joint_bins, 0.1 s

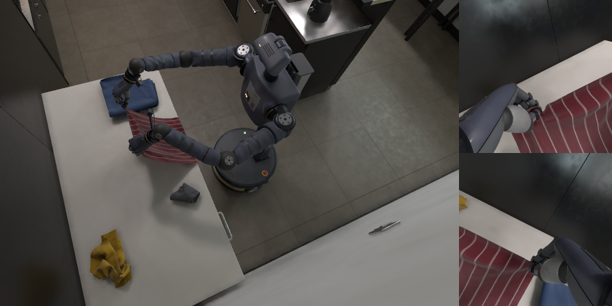R joints 73 27 -42 66 53 -76 27, 736 -203 1044, 5 26 -96, 100 1 5, 0, tips 17 48 124, 22 56 127, 5 46 124, -12 47 122, -28 49 110. L joints 85 16 -68 63 57 -68 50, 735 37 1041, 5 -26 -96, -100 -1 -5, 0, tips 17 -53 119, 21 -62 127, 3 -55 123, -12 -52 121, -28 -54 110. Torso joints 660. Base. Camera 682 687 2252, -26 -34 -90, -91 39 11

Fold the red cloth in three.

133 124 128 116 129 129 122 0 128 128 128 128 128 128 128 128 128 128 128 128 128 128 128 130 123 129 116 131 129 121 0 128 128 128 128 128 128 128 128 128 128 128 128 128 128 128 128 128 128 128
